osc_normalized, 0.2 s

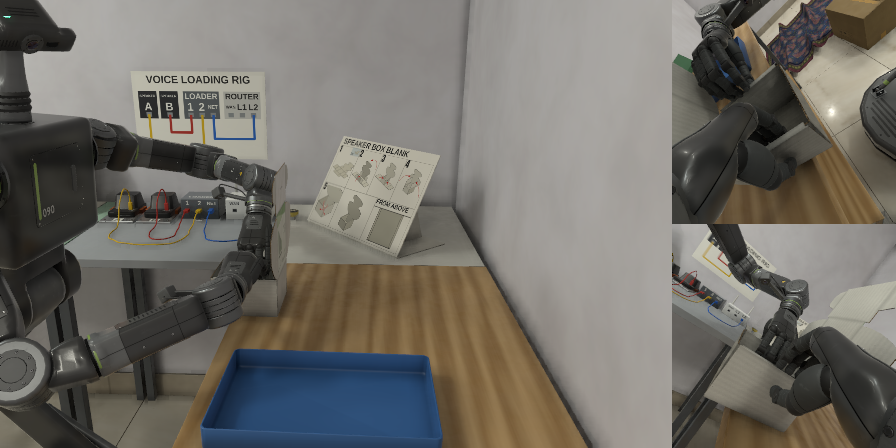R 434 38 81, -3 72 -69, -3 69 72, 22, tips 15 29 124, 21 66 126, 4 66 125, -13 66 122, -27 68 109. L 410 175 46, 0 1 -100, -8 100 1, 18, tips 16 -34 123, 21 -66 125, 4 -67 125, -12 -69 121, -27 -67 109. Base. Camera 769 -998 555, -13 94 -31, 99 14 0

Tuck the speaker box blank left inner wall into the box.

[0.000, 0.000, 0.000, 0.000, 0.000, 0.000, 0.85, 0.000, 0.000, 0.000, 0.000, 0.000, 0.000, 0.000, 0.000, 0.000, 0.000, 0.000, 0.000, 0.000, 0.000, 0.000, -0.002, 0.003, 0.006, 0.012, -0.012, -0.003, 0.99, 0.005, -0.030, -0.006, 0.001, 0.010, -0.005, 0.000, 0.018, -0.006, 0.000, 0.000, 0.000, 0.000, 0.007, 0.000, 0.000, 0.000, 0.000]
